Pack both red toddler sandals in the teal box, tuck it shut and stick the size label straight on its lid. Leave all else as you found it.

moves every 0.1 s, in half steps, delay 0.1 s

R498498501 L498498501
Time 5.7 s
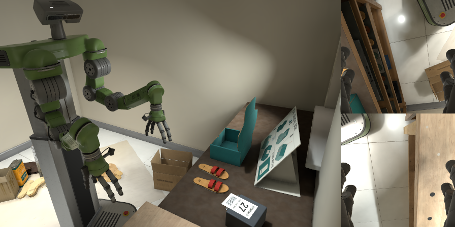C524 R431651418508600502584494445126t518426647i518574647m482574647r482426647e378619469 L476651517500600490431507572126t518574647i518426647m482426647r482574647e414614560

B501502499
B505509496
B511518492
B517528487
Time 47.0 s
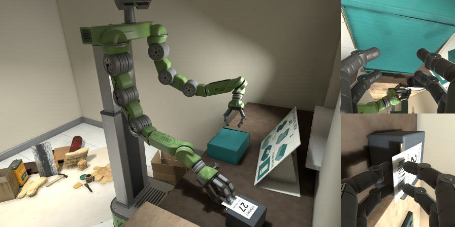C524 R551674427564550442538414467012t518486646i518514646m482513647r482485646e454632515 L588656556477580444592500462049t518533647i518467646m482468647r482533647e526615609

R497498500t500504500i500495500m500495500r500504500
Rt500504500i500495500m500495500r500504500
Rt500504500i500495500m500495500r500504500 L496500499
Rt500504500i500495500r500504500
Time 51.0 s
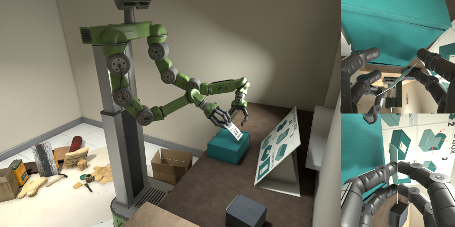C524 R572646539573550453542414473000t518494646i518505646m482504646r482493646e455631544 L591656557476574437594500465049t518533647i518467646m482467647r482533647e530613612

R496518502 Lt500497500i500502500m500503500r500497500
R492538503498502499500 L497498495t500491500i500508500m500508500r500491500
R482546508 L492500472t500488500i500511500m500512500r500488500
R475538513 L488504447t500487500i500511500m500512500r500487500
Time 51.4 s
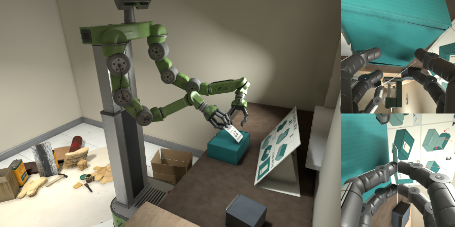C524 R571651539572550452542413473000t518494646i518505646m482504646r482493646e454632544 L591656557476574437594500465040t518527647i518471646m482471647r482528647e530613612

R473538513502500501500 L482506429t500489500i500511500m500512500r500488500
R474538512503500503500 L480508419498500499500t500494500i500509501m500505500r500494500
R478542510505500507500 L479514424t500496500i500504501m500505500r500495500
R484540510508500512500 L480522435i500501500m500501500
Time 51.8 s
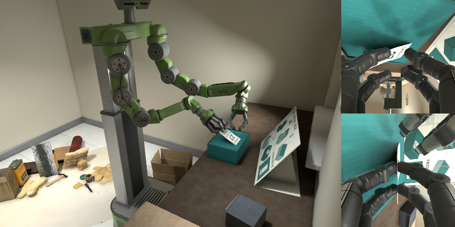C524 R567659542572551453543414472000t518494646i518505646m482504646r482493646e451633543 L588657542476574437593500464016t518515647i518483647m482483647r482516647e530613607

R490534505514500523500 L484528457t500495498i500505498m500507498r500493498
R497524503520500528500 L488532477t500500499i500502500m500502500r500499500
R500510500516500522500 L494532492t500501500
L494526498t500502501
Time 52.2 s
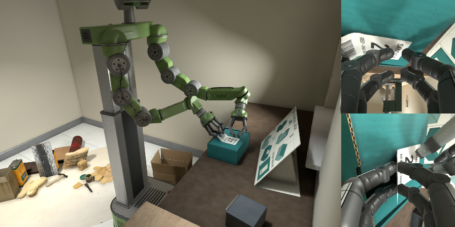C524 R565666543563566459555425464000t518494646i518505646m482504646r482493646e453632543 L586664534476574437593500464010t518513646i518486646m482487646r482512646e529614602

L496514499r500501500
L494512500t500502501i500501500
R497498500
Lt500502501
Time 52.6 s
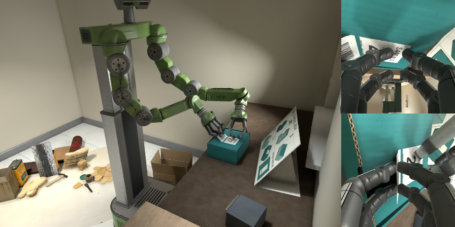C524 R565666543561568460557427463000t518494646i518505646m482504646r482493646e454632543 L586665534477574437594499465011t518513646i518486647m482486647r482514647e529614602

Rt500508497i500489495m500490496r500510496 Lt501503501
Rt500503499i500496499m500496499r500503499 Lt501503502
Rt500499500i500501500m500501500r500499500
R498498499t500499500i500501500m500501500r500499500 Lt501504502
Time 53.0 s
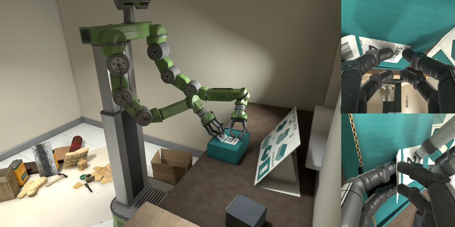C524 R565666543561568460557427463000t518493647i518506646m482505647r482492646e454632543 L586665534477574437594499465011t518512646i518485646m482486647r482514647e529614602

Rt500498500i500502500m500502500r500498500
Rt500498500i500503500m500503500r500498500 Li500502500
Rt500494500i500507500m500508500r500494500 Lt501505502
Rt500487499i500512500m500513500r500487499
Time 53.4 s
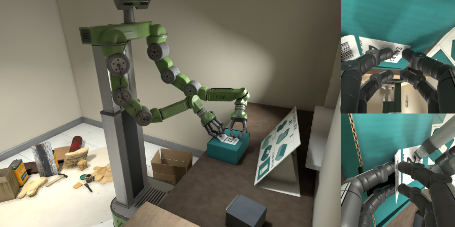C524 R565666543561568460557427463002t518490647i518508646m482507646r482490647e454632543 L586665534477574437594499465011t518512646i518485647m482486647r482514647e529614602

Rt500483499i500514500m500514500r500482499 Lt501506502
Rt500484498m500511500r500482499
Rt500487499r500484499
Rt500494500r500486500 Lt501507503
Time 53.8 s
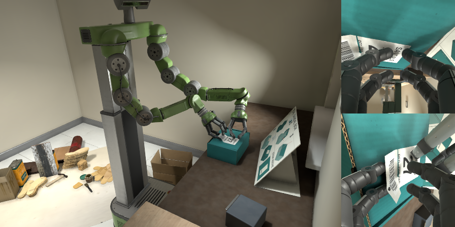C524 R566665543561568459557426463030t518475645i518521646m482521646r482480645e455631543 L586665534477574437594499465011t518512646i518485647m482486647r482514647e529614602

Rt500499502r500494501 Li500503500
Rr500496501
Rt500501502 Lt501508503
Rt500498501i500498500m500498500r500499501
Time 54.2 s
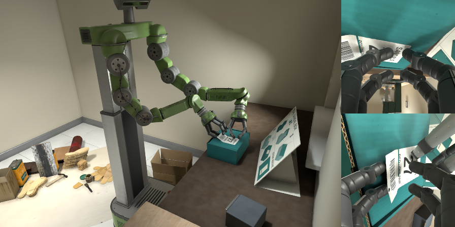C524 R565665543562568460557426463031t518476646i518523646m482523646r482480646e455632543 L586665534477574437594499465011t518513646i518486647m482486647r482514647e529614602

Rt500501500i500492498m500492498r500504499
Rt500505498i500487496m500487496r500509497
Rr500507497 Lt502508502
Rt500504500i500493499m500493499r500504499 Li500502499
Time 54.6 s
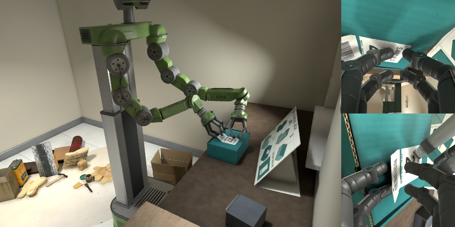C524 R565666543561568460557427463019t518480645i518514644m482514644r482487644e454632543 L586665534477574437594499465011t518513646i518486647m482486647r482514647e529614602

Rt500497502i500511503m500511503r500488503
Rr500485504 Lt502508503
Rr500483504 Lt502509503
Rr500485503 L496512502i500499500
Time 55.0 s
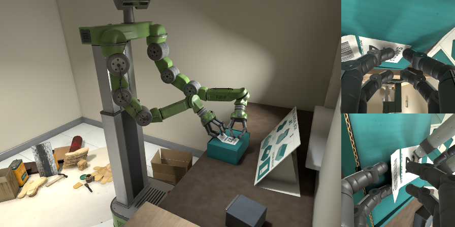C524 R565665543562568460557426463026t518478646i518520646m482520646r482484645e454632543 L586665534477574437594499465009t518513646i518488646m482486647r482514647e529614602

Rr500485502
Rr500486502
Rr500486501
R494504500 Lt501510504
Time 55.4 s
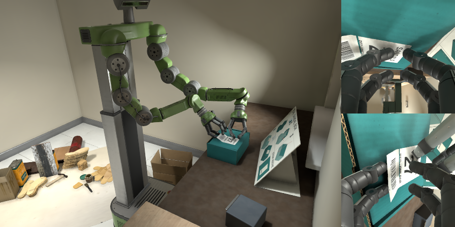C524 R565665543561568460557427463030t518478646i518523646m482523646r482479646e455632543 L586665534477574437594498465010t518513646i518487646m482486647r482514647e529614602

R493500502r500487501
R488494505r500488501
R481490510r500489501 Lt502511504i500499501
R473486516
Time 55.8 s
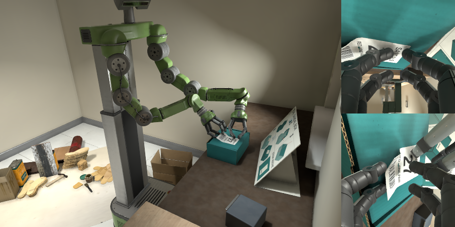C524 R565664543562568460557426463030t518477646i518523646m482523646r482474648e454632543 L586665534477574437594499465010t518512646i518486646m482486647r482514647e529615602

R465482522r500493499 Lt502510503
R461482524r500497500
R463484524r500506499
R473490516r500509499
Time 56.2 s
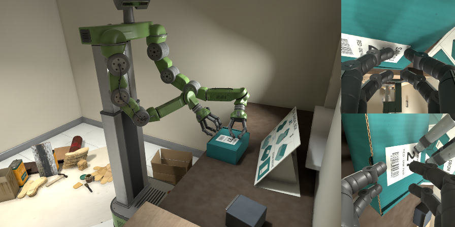C524 R557661548562568460557426463030t518477646i518523646m482523646r482467648e450632543 L585665534477574437594498465013t518515647i518486647m482486647r482514647e529615602

R486496507
Lt502507503
Rr500503500
hold
Rr500501500 Lt502507502
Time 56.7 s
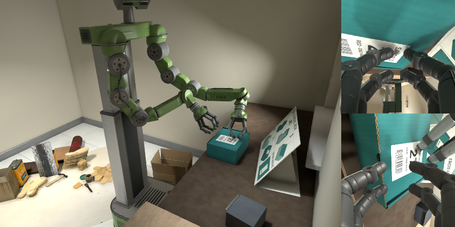C524 R555660550561568460557426463030t518477646i518523646m482523646r482477647e448632543 L586665534477574437594498465012t518514647i518486647m482486647r482514647e529614602

R501500498 Lt502507502
R504502498
Lt502506502
hold
hold
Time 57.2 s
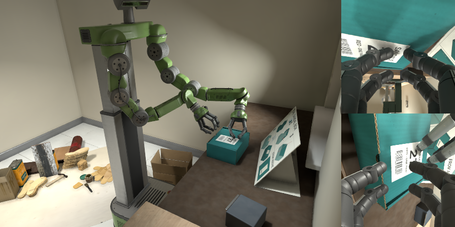C524 R555660549561568460557427463030t518477646i518523646m482523646r482477647e449632543 L586665534477574437594498465012t518514647i518486647m482486647r482514647e529614602

R480470501498488509500e493502496 L492496503502502501500
R462444499497478519500e485502493 L481482510
R447446467496470523500 L454480526t501504501
R441464431496468523500 L431486543t499497499
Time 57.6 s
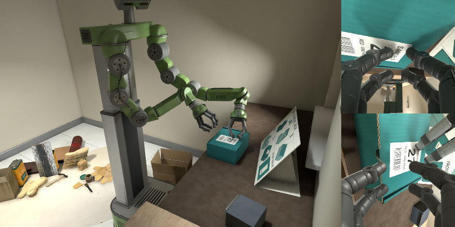C524 R552655549560571463564430468030t518477646i518523646m482523646r482477647e447633543 L584664535476574437593499464017t520519648i518485647m482486647r482514647e527615603

R438478407496468520500 L439502537t499495498
R439480402496470520500 L469514518t499495498
R443484401496470520500 L492522503
R447486402496470520500 L499522502
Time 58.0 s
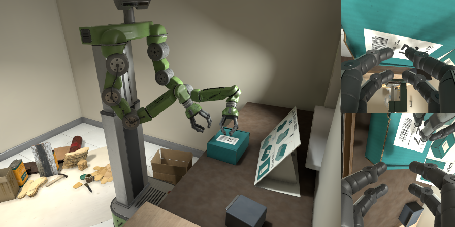C524 R540649534556579475579440486030t518477646i518523646m482523646r482477647e437633536 L574663541477574437593499464014t519515647i518485647m482486647r482514647e517621608

R452486408496472520500 L499500502
R456486422496474517500 L490482505
R471490454496484510500 L480476511e486510507
R486496483 L472484518e478514510
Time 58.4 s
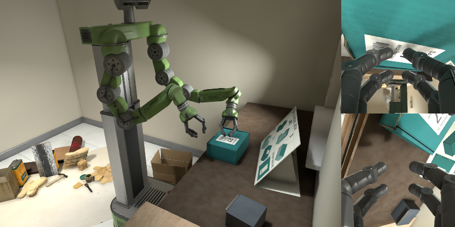C524 R530647515549586484587451504030t518477646i518523646m482523646r482477647e433631535 L574664541476574437593499464013t519514646i518485647m482486647r482514647e517622608

L476502516e481512510
L485516511e489508506
L493524505
L499516502
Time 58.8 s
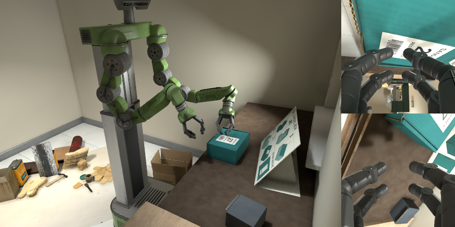C524 R529646513548586484588452507030t518477646i518523646m482523646r482477647e433631535 L570664544477574437593499464013t519514646i518485647m482486647r482514647e512624610

L498482499501498498500
L499450507505494497500t500501501i500501499
L510428535509486492500
L521432571513480488500
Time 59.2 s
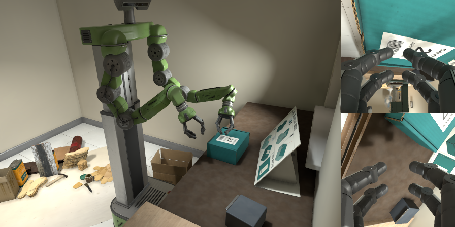C524 R529646513548586484588452507030t518477646i518523646m482523646r482477647e433631535 L570661545478575438594499466013t519514646i518485647m482486647r482514647e512624610

L530448597515474486500
L536464611516472485500
L540474616519472484500
L539478613519474484500
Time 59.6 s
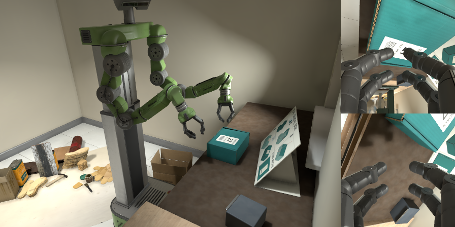C524 R529646513548586484588452507030t518477646i518523646m482523646r482477647e433631535 L576650562496582444598492482012t519514647i518486646m482486647r482514647e508623615

L533480597516476487500
L524484573512482489500
L512492542508490494500
hold
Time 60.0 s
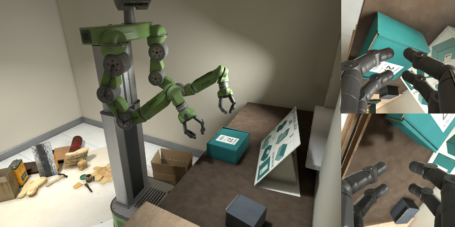C524 R529646513548586484588452507030t518477646i518523646m482523646r482477647e434631535 L583646582512587453599484497012t519514647i518486646m482486647r482514647e506623620

hold
hold
hold
hold
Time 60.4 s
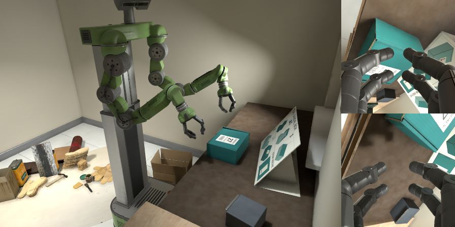C524 R529646513548586484588452507030t518477646i518523646m482523646r482477647e433631535 L584646584514588455599483498012t519514647i518486646m482486647r482514647e505623620

R497498500
hold
R497498500
hold
